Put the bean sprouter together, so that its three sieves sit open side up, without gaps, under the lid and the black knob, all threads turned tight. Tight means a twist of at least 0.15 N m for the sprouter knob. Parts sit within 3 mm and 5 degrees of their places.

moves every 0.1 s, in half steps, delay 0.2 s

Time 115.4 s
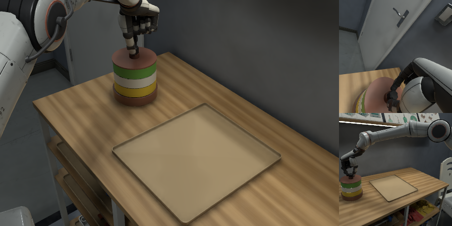C538 R471641520502600501522499598011t520543676i527586678m509564589r485561580l469559573e443559387

R500516497499524498500
R502516496499524498500
R502516496500524500500t510531490i504472490
R503516495500522500500
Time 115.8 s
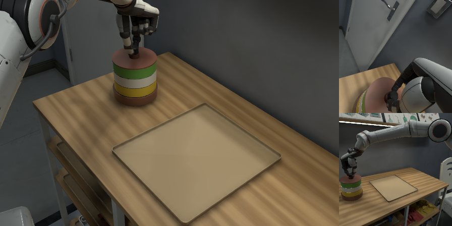C538 R471641520502600500538499593011t521542676i523586677m509564589r485561580l469559573e441559387

R503516495499516498500
R502516496499512498500
R502516496499510498500
R500498497500498500500
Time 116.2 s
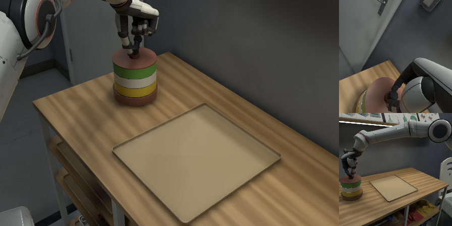C538 R471641520502600500548499588011t521542676i524586678m509564589r485561580l469559573e439559388

hold
hold
hold
hold
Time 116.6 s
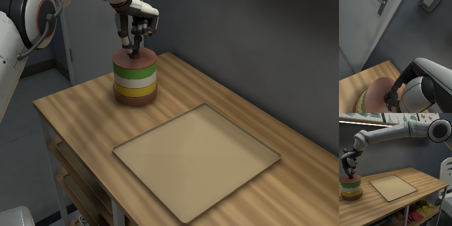C538 R471641520502600500547499588011t522543676i524586678m509564589r485561580l469559573e439559388

hold
hold
hold
hold
